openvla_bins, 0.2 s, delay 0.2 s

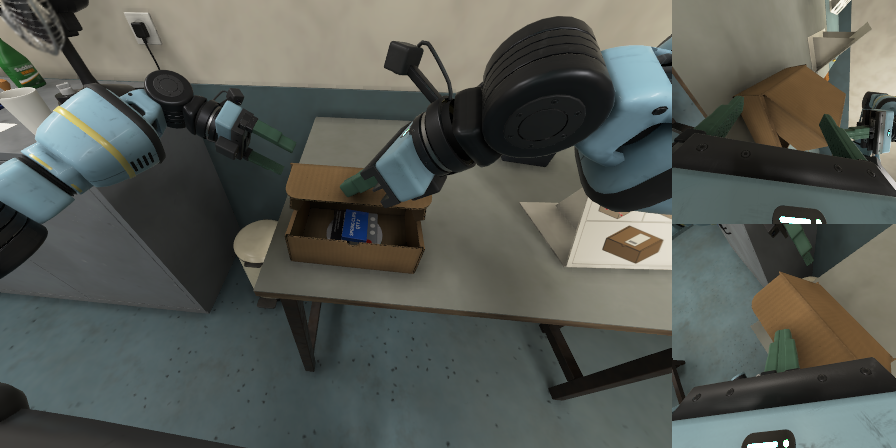R 22 -52 343, -60 21 77, 52 -63 58, 0. L -107 -132 498, 87 41 29, 38 -16 -91, 107. Base. Head 8 47. Camera 1218, 0 -68 -73

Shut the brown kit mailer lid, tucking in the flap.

128 128 128 128 128 128 0 129 129 128 128 128 128 248 128 128 128 128 128
